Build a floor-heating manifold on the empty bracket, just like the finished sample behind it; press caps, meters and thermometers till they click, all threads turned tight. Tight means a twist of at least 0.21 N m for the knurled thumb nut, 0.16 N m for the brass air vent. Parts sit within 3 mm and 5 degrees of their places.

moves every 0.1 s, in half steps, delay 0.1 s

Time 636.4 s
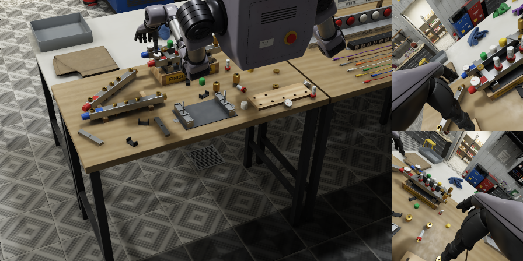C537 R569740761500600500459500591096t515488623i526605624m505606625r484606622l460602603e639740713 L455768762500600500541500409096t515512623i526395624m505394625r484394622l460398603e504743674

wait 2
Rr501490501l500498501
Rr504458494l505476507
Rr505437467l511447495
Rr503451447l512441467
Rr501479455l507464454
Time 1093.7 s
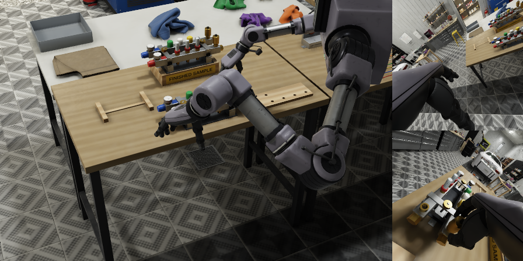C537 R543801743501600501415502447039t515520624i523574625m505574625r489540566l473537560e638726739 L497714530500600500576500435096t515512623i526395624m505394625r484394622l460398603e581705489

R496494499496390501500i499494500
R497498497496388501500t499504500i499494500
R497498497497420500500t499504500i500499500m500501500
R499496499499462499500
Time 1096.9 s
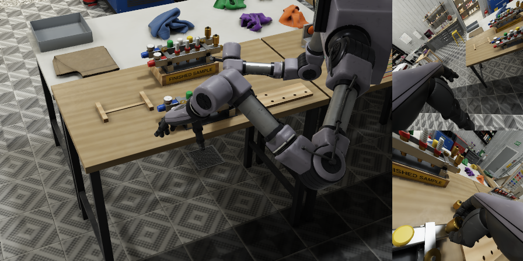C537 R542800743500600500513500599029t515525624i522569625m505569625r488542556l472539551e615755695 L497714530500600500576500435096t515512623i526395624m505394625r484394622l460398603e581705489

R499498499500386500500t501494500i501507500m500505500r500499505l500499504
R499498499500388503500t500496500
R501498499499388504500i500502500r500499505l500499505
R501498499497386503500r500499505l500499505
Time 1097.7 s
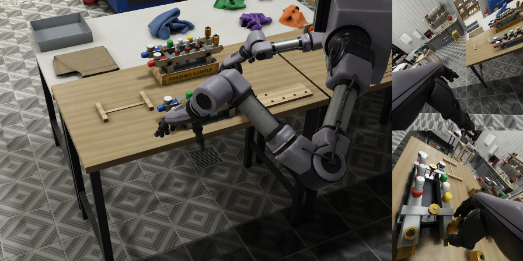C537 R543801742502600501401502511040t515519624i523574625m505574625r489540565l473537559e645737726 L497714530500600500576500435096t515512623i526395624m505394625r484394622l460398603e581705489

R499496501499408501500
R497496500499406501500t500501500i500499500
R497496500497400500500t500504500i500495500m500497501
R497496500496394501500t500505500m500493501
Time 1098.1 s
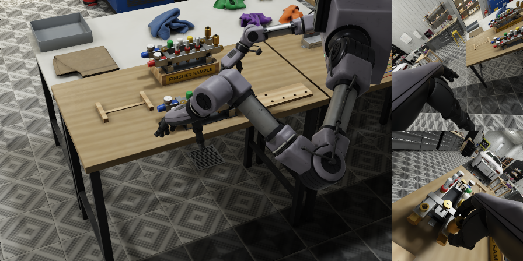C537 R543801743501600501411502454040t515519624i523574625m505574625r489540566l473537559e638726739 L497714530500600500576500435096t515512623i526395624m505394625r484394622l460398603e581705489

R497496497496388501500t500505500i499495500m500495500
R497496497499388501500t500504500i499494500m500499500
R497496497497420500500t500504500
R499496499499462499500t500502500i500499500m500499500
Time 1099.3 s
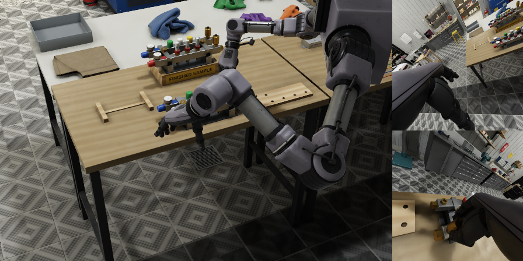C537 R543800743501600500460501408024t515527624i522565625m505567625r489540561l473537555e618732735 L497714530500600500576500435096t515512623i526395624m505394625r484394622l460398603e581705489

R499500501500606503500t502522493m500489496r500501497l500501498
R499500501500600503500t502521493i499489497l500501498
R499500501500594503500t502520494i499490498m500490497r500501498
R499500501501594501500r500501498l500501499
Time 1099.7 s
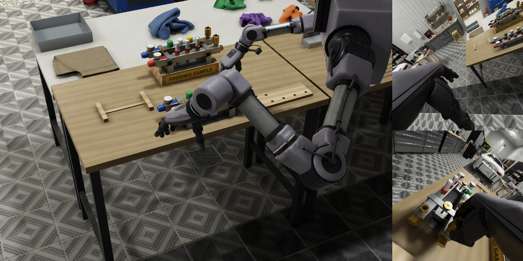C537 R543800742501600499408501460024t515527624i522565625m505567625r488541557l473539552e637726740 L497714530500600500576500435096t515512623i526395624m505394625r484394622l460398603e581705489

R499500501501594501500t501519494i499490497m500491497r500501499
R499500501501600501500t501517495i499491497m500491497r500501499l500501499
R500500503503606500500t501515496i499492498m500492498l500501499
R500500503503608500500m500492497r500501500
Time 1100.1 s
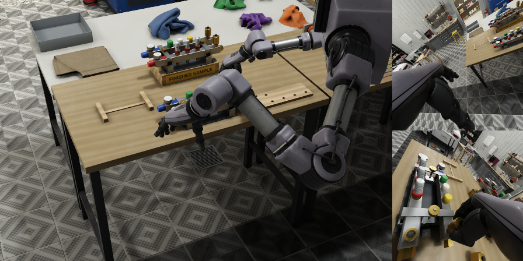C537 R542800742500600498404501529024t515527624i522566625m505567625r488542556l472540551e645736727 L497714530500600500576500435096t515512623i526395624m505394625r484394622l460398603e581705489

R500500503503610500500t501514496
R501500504501610499500t500514496
R503500503501612499500t500513497i499492498m500493498
R503500503501610499500
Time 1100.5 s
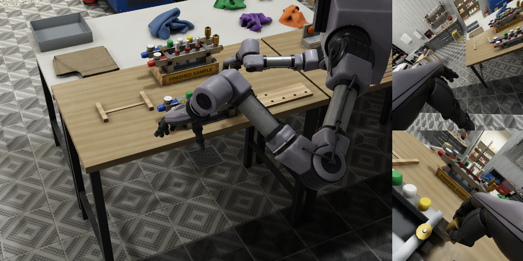C537 R542800742499600499454501589025t515527624i522566626m505567625r488543556l472540550e637751706 L497714530500600500576500435096t515512623i526395624m505394625r484394622l460398603e581705489

R504500501500610497500
R504500501500610497500t500507498i500496499m500497499
R504500501500608497500t500500499i500499500m500499500
R504500499501562496500t500499500i500501500m500501500
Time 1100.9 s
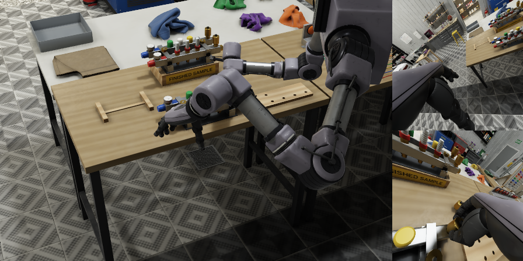C537 R542800743498600500532501595026t516526624i522566626m505568626r488543556l472540550e616755695 L497714530500600500576500435096t515512623i526395624m505394625r484394622l460398603e581705489

R504500499500474497500
R504502499499412499500t500499500i500501499m500501499
R503502500500390500500m500501500
R497500500500388500500t500496500i500504500m500505500
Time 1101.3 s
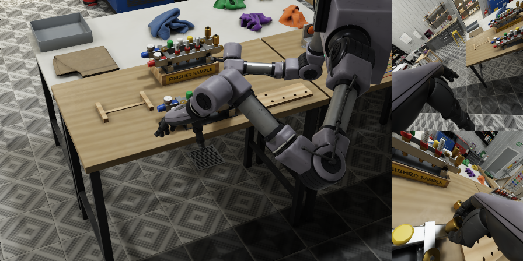C537 R543801743500600500511500599030t516524624i522569626m505569625r488543556l472540550e616755695 L497714530500600500576500435096t515512623i526395624m505394625r484394622l460398603e581705489

R499498499500384500500t500495500i501507500m500506500r500498504l500499504
R500498500500384503500m500504500r500497507l501498506
R501498499499386504500i500502500m500501500r500497507l501498506
R500498497499386501500r500499505l500499504
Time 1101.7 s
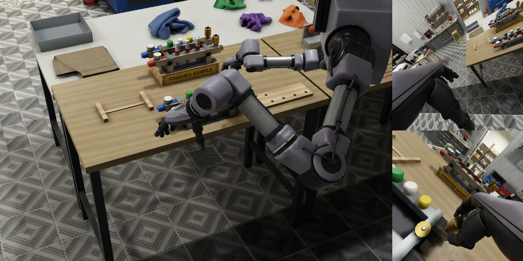C537 R542801743501600500443500582040t516520624i523575625m505574625r488541560l473539554e637751706 L497714530500600500576500435096t515512623i526395624m505394625r484394622l460398603e581705489

R499498499499384501500r500500503l500500503
R499496499497388503500t499500500i500499500r500500502l500500502
R500496500497400503500
R501498501497406500500r500500501
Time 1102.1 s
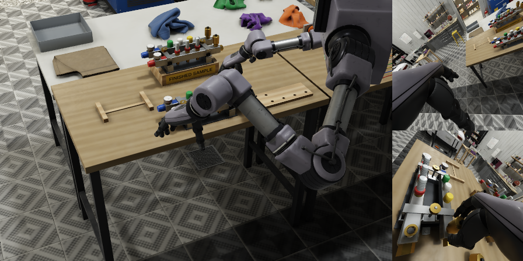C537 R543801742501600501400501506040t515519624i523574626m505574625r489540565l473538559e645736727 L497714530500600500576500435096t515512623i526395624m505394625r484394622l460398603e581705489

R499498501497406500500
R497496503499404501500t500501500i500499500m500499500
R497494500497400503500t500504500i500495500m500495500
R499494499496394501500t500508500i499492500m500492500
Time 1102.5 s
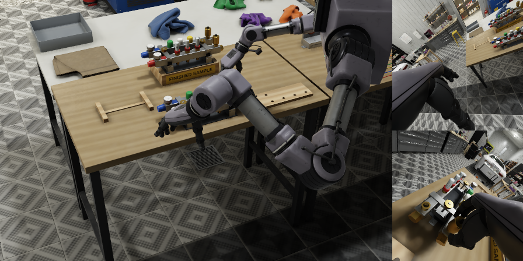C537 R543801743501600501414502450039t515519624i523574626m505574625r489540566l473538559e637727739 L497714530500600500576500435096t515512623i526395624m505394625r484394622l460398603e581705489

R496494499497386500500t500510500i499493500m500490500
R497496500497388500500t500506500i499494500m500500499
R499496499497416500500t500501500i500497499m500498499
R499498499499464499500t501517495i499490497m500490496r500500498l500500499
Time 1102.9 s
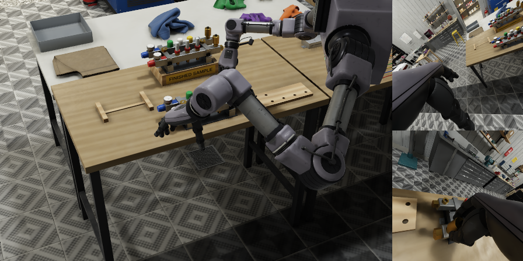C537 R543801743500600500482500402027t515526625i522567626m505568626r489540566l473538559e616733735 L497714530500600500576500435096t515512623i526395624m505394625r484394622l460398603e581705489

Rt503532487i499484494m500483493r500500497l500500497
R497498500500498500500t504540482i499481493m500481492r500500497
Rt502531488i499486495m500485494r500500497l500500498
R499498499500500500500t502529489r500500497l500500498
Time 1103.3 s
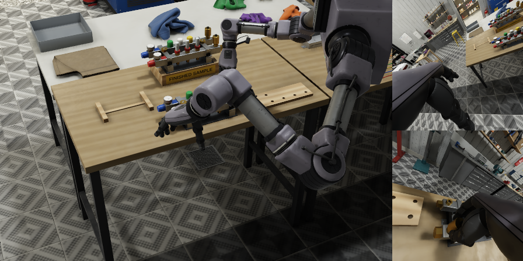C537 R543801743500600500491500400023t515527624i522565625m505566625r489540563l473538556e611734732 L497714530500600500576500435096t515512623i526395624m505394625r484394622l460398603e581705489

R497498500500528500500t503534485i499484494m500483493r500500497l500500498
R497498500501566501500t504538483i499482494m500481492r500500497l500500498
R497498500501588501500m500482492r500501497l500501498
R497498500500594500500t503535484i499483494l500501498
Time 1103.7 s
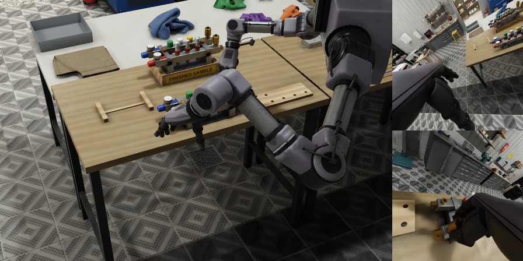C537 R543801743501600500461501408023t515528624i522565625m505567625r489540559l473538554e618732735 L497714530500600500576500435096t515512623i526395624m505394625r484394622l460398603e581705489

R499500501501596501500t504537483i499482494m500481492r500501498l500501498
R499500501501598501500r500501498l500501498
R499500501500594503500t503536484r500501499
R499500501500592503500t503535484m500482492r500502499l500501499
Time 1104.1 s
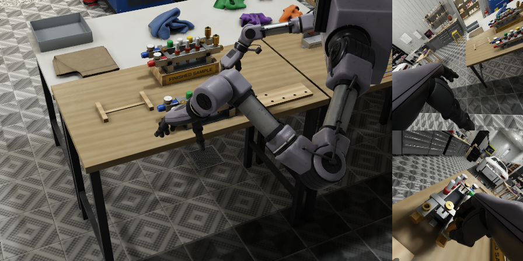C537 R543801742501600500411501454023t515528624i522565625m505567625r488542556l472539551e636726740 L497714530500600500576500435096t515512623i526395624m505394625r484394622l460398603e581705489

R499498501501580501500
R499498501501562501500t504534485i499483494
R500498503501550501500
R499498504500546500500
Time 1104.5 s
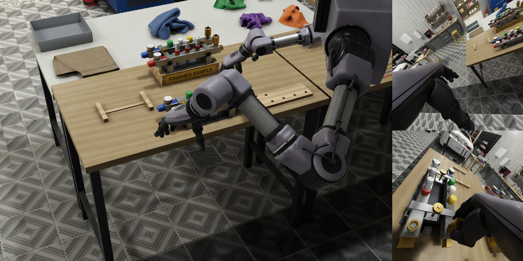C537 R542801742500600499400500501023t513528624i522565625m505567625r488543556l472540551e645732732 L497714530500600500576500435096t515512623i526395624m505394625r484394622l460398603e581705489

R499498504501544499500
R500498506501544499500
R500498506501538499500
R503498506501526499500
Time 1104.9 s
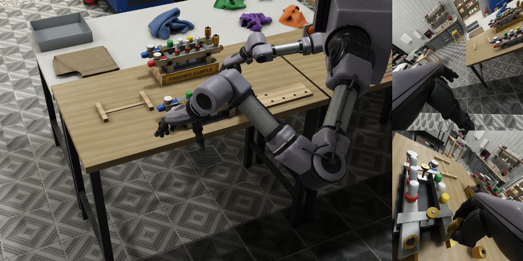C537 R542801742499600499407500536023t510528624i522564625m505567625r488543556l472540551e646739723 L497714530500600500576500435096t515512623i526395624m505394625r484394622l460398603e581705489

R500498503500498500500t510534486i499485495
hold
R501498504
hold
